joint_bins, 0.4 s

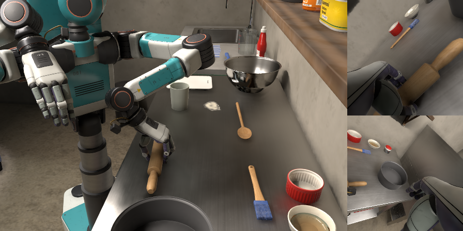R joints 116 64 -78 126 -96 93 -118, 448 -210 257, 0 0 -100, 100 0 0, 93, tips 15 -10 122, 21 103 119, 4 105 123, -13 105 119, -28 101 98. L joints 101 18 -106 113 68 -105 138, 464 41 17, -4 4 -100, -70 -71 0, 35, tips 16 -20 122, 23 -70 123, 5 -69 123, -13 -69 119, -27 -73 108. Torso joints 366. Camera 1106 -374 565, -71 53 -47, 60 80 -2

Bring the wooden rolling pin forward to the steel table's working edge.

128 128 128 128 128 128 128 255 128 128 128 128 128 128 128 128 128 128 128 128 128 128 128 128 128 128 128 128 128 128 142 127 136 128 128 118 128 128 118 128 128 120 128 128 120 126 128
